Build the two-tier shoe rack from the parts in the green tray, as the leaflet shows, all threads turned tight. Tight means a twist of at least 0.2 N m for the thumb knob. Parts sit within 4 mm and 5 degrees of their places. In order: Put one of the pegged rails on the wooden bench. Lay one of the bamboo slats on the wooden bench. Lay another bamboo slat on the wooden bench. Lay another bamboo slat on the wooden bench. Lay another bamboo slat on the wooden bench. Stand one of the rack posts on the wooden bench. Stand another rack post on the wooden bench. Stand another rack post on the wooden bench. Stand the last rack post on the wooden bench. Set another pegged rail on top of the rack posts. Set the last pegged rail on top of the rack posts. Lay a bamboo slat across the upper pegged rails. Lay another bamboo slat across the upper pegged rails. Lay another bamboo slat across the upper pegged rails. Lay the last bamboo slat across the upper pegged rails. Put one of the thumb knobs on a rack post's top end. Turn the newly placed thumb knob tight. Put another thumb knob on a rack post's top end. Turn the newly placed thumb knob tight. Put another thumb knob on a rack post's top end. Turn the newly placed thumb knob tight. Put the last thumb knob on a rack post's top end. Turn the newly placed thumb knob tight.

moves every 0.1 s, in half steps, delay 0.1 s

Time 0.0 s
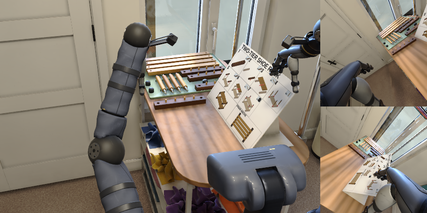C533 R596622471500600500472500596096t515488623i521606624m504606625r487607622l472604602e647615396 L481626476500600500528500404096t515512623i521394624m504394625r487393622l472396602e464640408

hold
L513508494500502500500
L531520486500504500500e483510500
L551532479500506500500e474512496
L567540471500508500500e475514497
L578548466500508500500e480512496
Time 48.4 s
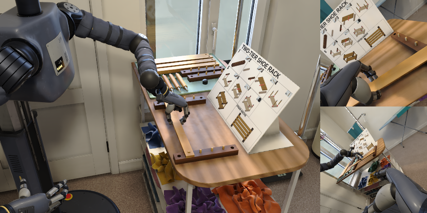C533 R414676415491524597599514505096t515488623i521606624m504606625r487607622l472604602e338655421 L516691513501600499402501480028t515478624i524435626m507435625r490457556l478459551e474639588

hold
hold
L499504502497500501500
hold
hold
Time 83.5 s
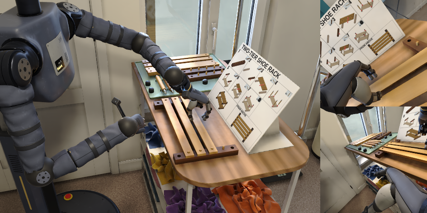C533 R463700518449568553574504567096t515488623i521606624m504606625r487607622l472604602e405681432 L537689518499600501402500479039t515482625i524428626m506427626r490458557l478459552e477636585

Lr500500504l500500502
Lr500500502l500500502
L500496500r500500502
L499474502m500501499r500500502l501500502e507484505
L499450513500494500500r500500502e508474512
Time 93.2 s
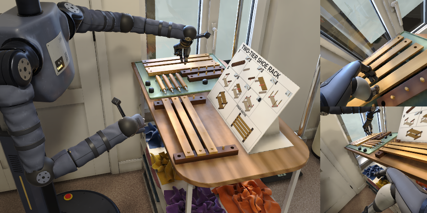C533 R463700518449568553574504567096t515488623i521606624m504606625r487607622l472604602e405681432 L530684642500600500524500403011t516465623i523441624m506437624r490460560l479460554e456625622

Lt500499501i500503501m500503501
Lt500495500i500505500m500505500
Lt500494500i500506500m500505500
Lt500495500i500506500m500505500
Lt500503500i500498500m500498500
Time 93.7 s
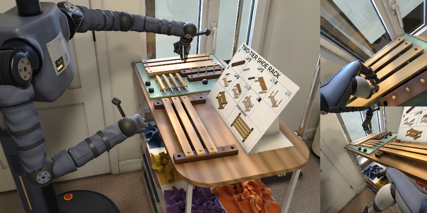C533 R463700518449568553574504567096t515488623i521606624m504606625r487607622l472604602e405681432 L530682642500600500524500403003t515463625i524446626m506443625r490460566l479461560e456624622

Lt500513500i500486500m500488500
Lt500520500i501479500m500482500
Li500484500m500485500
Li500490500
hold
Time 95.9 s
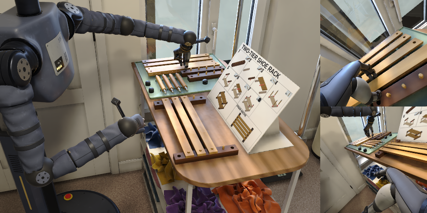C533 R462700518449568553574504567096t515488623i521606624m504606625r487607622l472604602e405681432 L531691642501600500525499403035t515479625i524429625m506429625r490460566l479461560e457628619

Lt500495500i500504500m500503500
Lt500494500i500504501m500499500
Lt500494500i500504501m500498500
Lt500493500i499500500
Lt500492499
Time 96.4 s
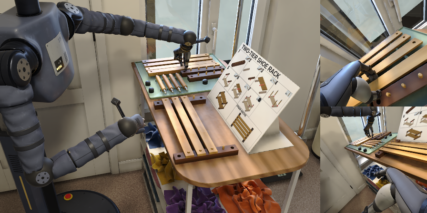C533 R462700518449568553574504567096t515488623i521606624m504606625r487607622l472604602e405681432 L531691641501600499524499403030t515478625i524434626m507431626r490460566l479461560e457628619

Lt500495499i500504499m500501500
Lt500491498i500507499m500503499r500500499l500499499
Lt500489498i500507499m500504499r500500497l501500498
L499508504l501500497
L499500504r500500497l501500497
L499488504r500500497
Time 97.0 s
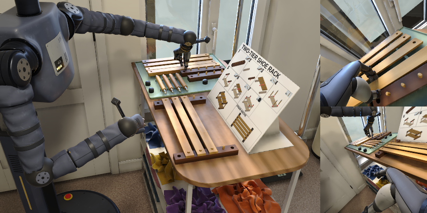C533 R462700518449568553574504567096t515488623i521606624m504606625r487607622l472604602e405681432 L531691642501600500525499403026t515476625i524436626m507434625r491460564l479461557e457628619

L499474504t501490498l500500498
L499460502t501494498i499504499m500502499r499500497l500499498
L500452500t500496499i499503499m500503499l500499498
L498462499t499502502i500501501m500502501r500500505l500500505
L501482498t499502502i501501501m500502501r500500506
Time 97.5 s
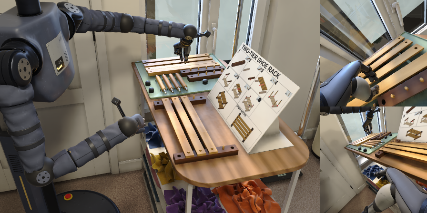C533 R463700518449568553574504567096t515488623i521606624m504606625r487607622l472604602e405681432 L530683642501600500525500403010t516464623i523442624m507437624r490460560l479460554e456626621

L500496500t500500501i501502501m500503501
Lt500495500i500505500m500505500
Li500505500m500505500
Lt500496500i500505500m500505500
Lt500496500m500505500
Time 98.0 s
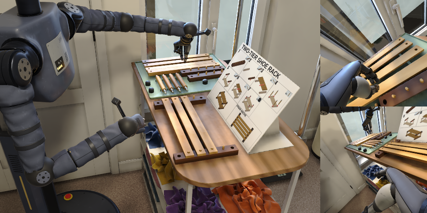C533 R463700518449568553574504567096t515488623i521606624m504606625r487607622l472604602e405681432 L530681642500600500525500403003t515463624i524447626m507442625r490460566l479461560e456625622

Lt500505500i500492500m500496500
L500500500t500515500i500484500m500486500
Lt500519500i501479500m500482500
Li500485500m500487500
hold
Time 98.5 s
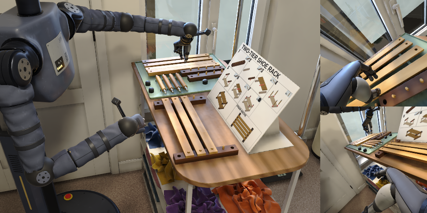C533 R463700518449568553574504567096t515488623i521606624m504606625r487607622l472604602e405681432 L530681642500600500525500403031t515476625i524431626m507430625r490460566l479461560e456625622

hold
hold
hold
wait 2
L501520498
L502540494500502500500
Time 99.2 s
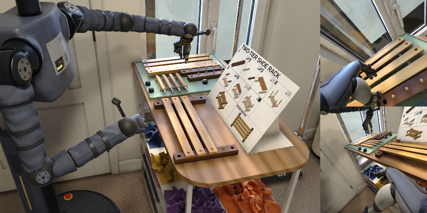C533 R463700518449568553574504567096t515488623i521606624m504606625r487607622l472604602e405681432 L530682642500600500525500403039t515481624i524426626m507426625r490460566l479461560e456625622

L500546496
L501536498
L498528499
L500520500
L500512500
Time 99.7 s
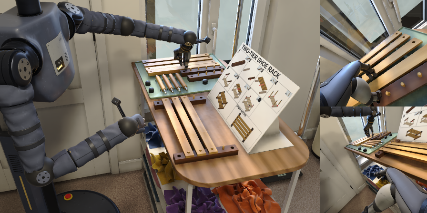C533 R463700518449568553574504567096t515488623i521606624m504606625r487607622l472604602e405681432 L531691641500600500524500403039t515481624i524426626m507426625r490460566l479461560e457629619

hold
Lt500495500i500506500m500505500
hold
Li500506500m500505500
Lt500495500i500501500m500505500
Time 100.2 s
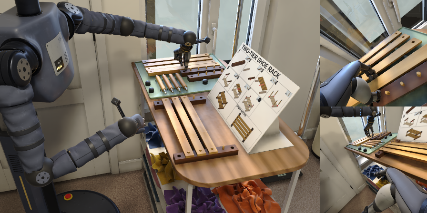C533 R462700518449568553574504567096t515488623i521606624m504606625r487607622l472604602e405681432 L531691641501600500524499403033t515479624i524431626m507430625r490460566l479461560e457629619

Lm500505500
Lt500495500m500505500
Lt500494500m500499500
Lt500493500
Lt500492499
Lt500491499
hold
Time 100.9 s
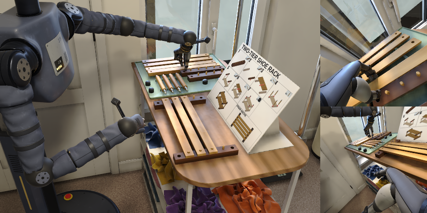C533 R462700518449568553574504567096t515488623i521606624m504606625r487607622l472604602e405681432 L531691641501600499524499403030t514477625i524431626m507432626r490460566l479461560e457629619

hold
Lt501492499
Lt501494499i499503499m500503499
Lt501490498i499506499m499505499r500500498l500500498
Lr500500497
L498508506m500504499r500500497l501500497
L499500504i500503499r500500497
L499488504r500500497l501499498
L499474504r500500497l500500498
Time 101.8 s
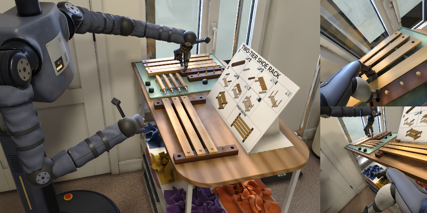C533 R463700518449568553574504567096t515488623i521606624m504606625r487607622l472604602e405681432 L531691641501600500524500403025t515474625i523434625m506433625r490460562l479461557e457629619

L497460501t501494499i500502500m500502499r500499498l500500498
L499452497t500496499i500503500m500502499r500499498l500500498
L499462497t499502501i500501501m500502501r500500506l500501505
L500482500t499501501i500503500m500503501
Lt500500501i500504500m500503501
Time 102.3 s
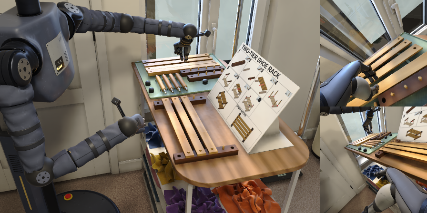C533 R463700518449568553574504567096t515488623i521606624m504606625r487607622l472604602e405681432 L530682641500600500524500403011t515464623i523438625m506438624r490460561l479461555e456626621

Lt500498501i500504500m500505500
Lt500497500i500504500m500505500
Lt500496500i500504500m500505500
Lt500496500i500504500m500505500
Lt500496500i500504500m500505500
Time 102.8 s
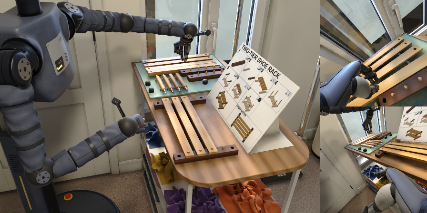C533 R463700518449568553574504567096t515488623i521606624m504606625r487607622l472604602e405681432 L530681641500600500524500403003t515462624i524444625m506444625r490460566l479461560e456625621

L498490506t500510500i500490500m500489500
L497474514t500519500i500481500m500483499
L491466533m500483500
L484472556m500490500
L478482577
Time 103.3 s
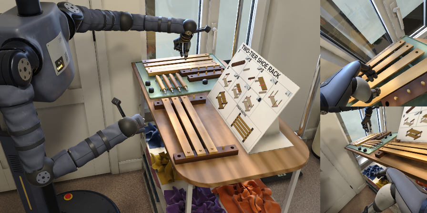C533 R463700518449568553574504567096t515488623i521606624m504606625r487607622l472604602e405681432 L530677645500600500524500403029t515475624i524430625m507432625r490460566l479461560e455623623

L477494586
L476506587
L478514584
L481520574
L486526563
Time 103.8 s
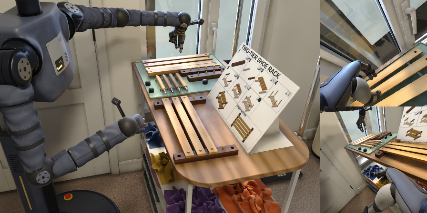C533 R463700518449568553574504567096t515488623i521606624m504606625r487607622l472604602e405681432 L524676667500600500524500403036t515479624i524427625m507428625r490460566l479461560e450621627

L488530547
L493534529
L497528514
L499514504
hold
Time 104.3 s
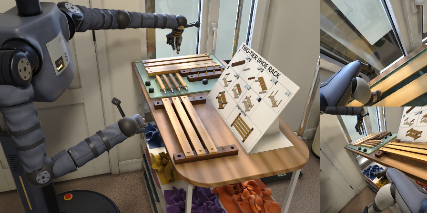C533 R463700518449568553574504567096t515488623i521606624m504606625r487607622l472604602e405681432 L521684678500600500524500403036t515479624i524427625m507428625r490460566l479461560e452623625

hold
L500516500500498500500
L502534501
L502540501
L500534500
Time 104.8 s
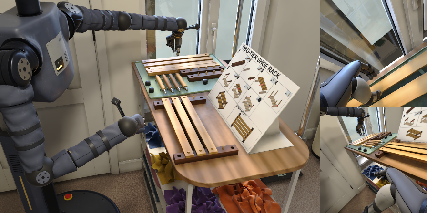C533 R463700518449568553574504567096t515488623i521606624m504606625r487607622l472604602e405681432 L521688678500600500524500403036t515479624i524427625m507428625r490460566l479461560e453625624

L498528499
L500520500
L500512500
hold
hold
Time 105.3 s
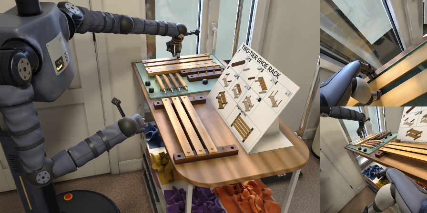C533 R463700518449568553574504567096t515488623i521606624m504606625r487607622l472604602e405681432 L521695679500600500525500403036t515479624i524427625m507428625r490460566l479461560e455627621

Lt500495500i500504500m500504500
Lt500494500i500505500m500505500
Li500505500
Lt499500500i500505500m499500500
Lt500496499i500501499m500502499
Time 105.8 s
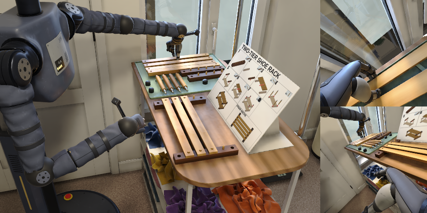C533 R463700518449568553574504567096t515488623i521606624m504606625r487607622l472604602e405681432 L521695679500600500524500403029t515476625i524431626m506431625r490460566l479461560e455627621

Lt501491498i499503499m500504499r500500497l501499498
Lt501490498
L500492500r500500497l501500497
L500484500i500504499r500500497l501500497
L498472499r500500497
L498462499m500505498r500500497l500500498
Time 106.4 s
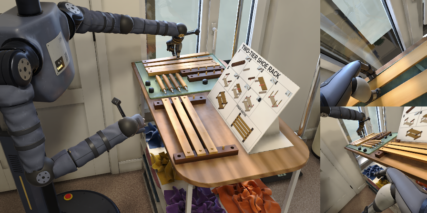C533 R463700518449568553574504567096t515488623i521606624m504606625r487607622l472604602e405681432 L521694679500600500524500403028t515474624i523431625m507431625r490460562l479461556e455627621

L500454500r500500497l500500498e492476516
L500454500
L500470500m499504499r500499498l500499498
hold
hold
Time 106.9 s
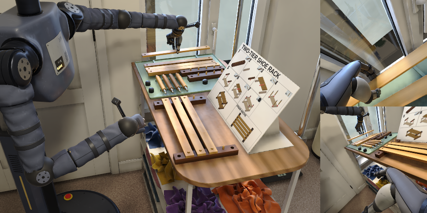C533 R463700518449568553574504567096t515488623i521606624m504606625r487607622l472604602e405681432 L521684679500600500525500403028t515475624i524431625m507432625r491460558l479460553e452622625

Lr499499499l500499499
L500498496
L496486477500508500500
L493472457500516500500r500499499l500499499
L490466434500524500500
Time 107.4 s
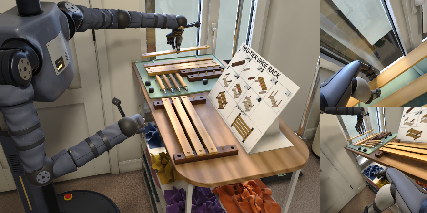C533 R463700518449568553574504567096t515488623i521606624m504606625r487607622l472604602e405681432 L521683677500600500522500403028t515475624i524431625m506431625r490458557l478459552e450622627

L488466411499530502500
L487468398499534502500
L488470394499534502500
L491474393500534500500
L493476392500536500500
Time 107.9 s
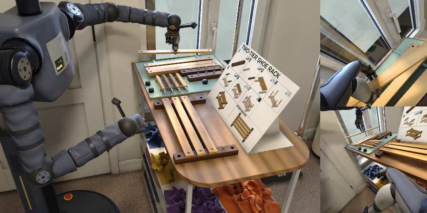C533 R463700518449568553574504567096t515488623i521606624m504606625r487607622l472604602e405681432 L518674654500600501495501400028t515475624i524431625m506431625r490458556l478458551e437616635

L495480393499536502500
L498482392499536502500e502494501
L502486391499538502500e510498497
L505488390499538502500
L509494390499538502500
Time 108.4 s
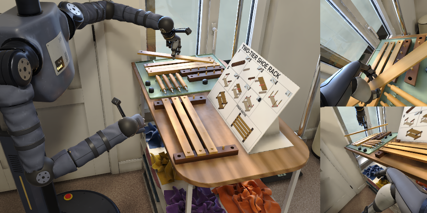C533 R463700518449568553574504567096t515488623i521606624m504606625r487607622l472604602e405681432 L517669625500600502463502407028t515475624i524431625m506431625r490458556l478458551e435614636

L513496391500538500500
L517500393500536500500
L517504393499536502500
L520506394499536502500
L525506394498534499500e550526462
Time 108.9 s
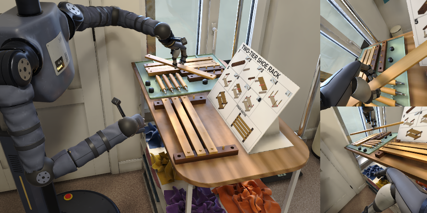C533 R463700518449568553574504567096t515488623i521606624m504606625r487607622l472604602e405681432 L521669596499600503433502425028t515475624i524431625m506431625r490458556l478458551e444621631

L528508395498530499500e552526456
L530510396500530500500e554528450
L532512397500528500500e554528446
L534512397500526500500e553524441
L535512400500524500500
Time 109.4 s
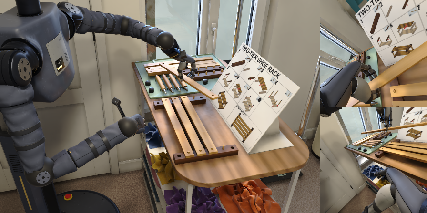C533 R463700518449568553574504567096t515488623i521606624m504606625r487607622l472604602e405681432 L528672567500600503415501448028t515475624i524431625m506431625r490458556l478458551e458629618

L537514401501522498500
L538516399501520498500
L538518399500520500500
L537520405498520499500
L535524411498518499500e532508431
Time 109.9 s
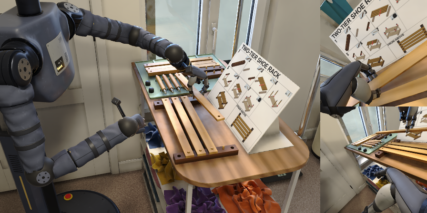C533 R463700518449568553574504567096t515488623i521606624m504606625r487607622l472604602e405681432 L539676540500600503406501466028t515475624i524431625m506431625r490458556l478458551e471634599

L532528424500514500500e527504437
L526532439501510498500e519506445
L516534459499508497500
L510532476
L503520493500502500500
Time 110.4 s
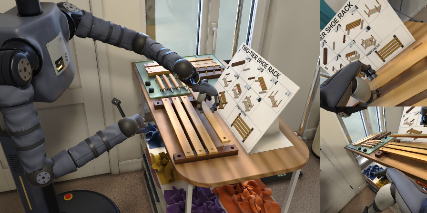C533 R463700518449568553574504567096t515488623i521606624m504606625r487607622l472604602e405681432 L546684521501600503402501478028t515475624i524431625m506431625r490458556l478458551e477637583

L501506498
hold
hold
L497504501498500499500
L497508501496502499500
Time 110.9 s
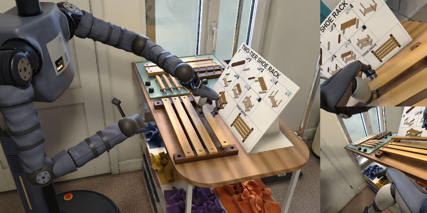C533 R463700518449568553574504567096t515488623i521606624m504606625r487607622l472604602e405681432 L547686520501600503402501479028t515475624i524431625m506431625r490458556l478458551e477638581

L497508501
L500506500
L498510499
L499516497
L500512500
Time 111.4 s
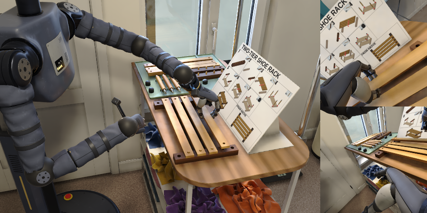C533 R463700518449568553574504567096t515488623i521606624m504606625r487607622l472604602e405681432 L547689520501600502402501480028t515475624i524431625m506431625r490458556l478458551e476639582

hold
hold
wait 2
L500500500t500494499i500503500
L502500501t500498500i500501500m500501500
L502498501t500501500i500499500m500499500
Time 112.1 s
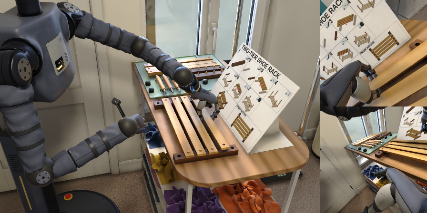C533 R463700518449568553574504567096t515488623i521606624m504606625r487607622l472604602e405681432 L547691520501600502402501480028t515475624i524431625m506431625r490458556l478458551e476640582

L504496501t500502500i500498500m500498500
L504496501t500503500i500496500m500496500
L502494501i500497500
L500492500t500502500r500500503l501502502
Lr500501504l500501503
